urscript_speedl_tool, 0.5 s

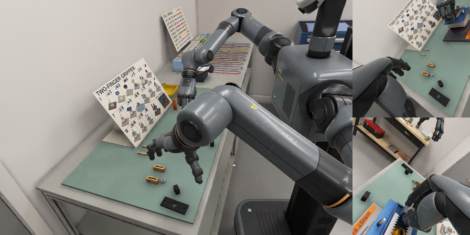R 14 509 813, -2 100 -9, -33 -9 -94, 13, tips 16 32 124, 25 61 124, 6 61 125, -14 43 56. L -30 408 398, 0 100 0, 65 0 -76, 96, tips 17 22 117, 30 -115 118, 6 -116 119, -19 -116 116. Base. Camera 660, -5 55 83, 100 9 0

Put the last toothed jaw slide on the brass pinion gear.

speedl(in_tool([0.000, -0.001, 0.004, 0.02, 0.00, 0.02]), a=5) # right
rq_move(255) # right
set_thumb([0.000, 0.000, 0.000]) # right
set_index([0.000, 0.000, 0.000]) # right
set_middle([0.000, 0.000, 0.000]) # right
set_ring([0.000, 0.000, 0.000]) # right
speedl(in_tool([0.000, 0.000, 0.000, 0.00, 0.00, 0.00]), a=5) # left
rq_move(0) # left
set_thumb([0.000, 0.000, 0.000]) # left
set_index([0.000, 0.000, 0.000]) # left
set_middle([0.000, 0.000, 0.000]) # left
set_ring([0.000, 0.000, 0.000]) # left
set_base([0.000, 0.000, 0.000])
